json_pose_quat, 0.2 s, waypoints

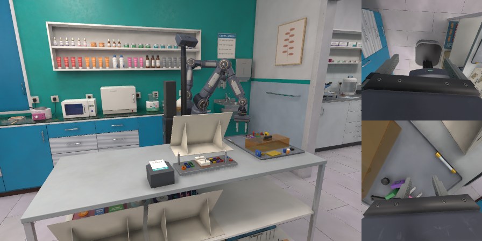R 311 -429 93, -5 -9 -99, -77 64 -2, 50. L 419 152 385, 0 0 -100, 0 -100 0, 110. Base. Camera -527 -1747 537, 25 94 -23, 97 -26 -1
{"right": {"position": [0.311, -0.429, 0.093], "rotation": [0.040, 0.424, -0.904, 0.032], "gripper": 0.050}, "left": {"position": [0.419, 0.152, 0.385], "rotation": [0.000, -1.000, 0.000, 0.001], "gripper": 0.110}, "base": [0.000, 0.000, 0.000]}

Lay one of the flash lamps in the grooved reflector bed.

{"right": {"position": [0.303, -0.420, 0.089], "rotation": [0.035, 0.343, -0.938, 0.024], "gripper": 0.084}, "left": {"position": [0.419, 0.152, 0.384], "rotation": [0.000, -1.000, 0.000, 0.000]}}
